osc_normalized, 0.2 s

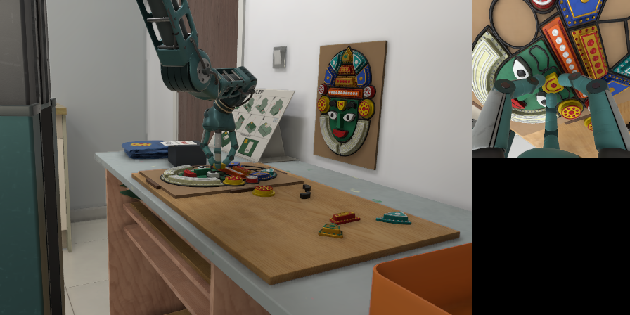R 328 373 64, 0 0 -100, 71 -71 0, 25, tips 0 -20 152, 18 11 152, -19 11 152. Base. Camera 67 -801 302, 25 95 -18, 97 -25 3

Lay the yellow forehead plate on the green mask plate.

[-0.002, 0.002, -0.027, 0.000, 0.000, 0.000, 0.87, 0.000, 0.000, 0.000, 0.000, 0.000, 0.000, 0.000, 0.000, 0.000, 0.000, 0.000, 0.000]
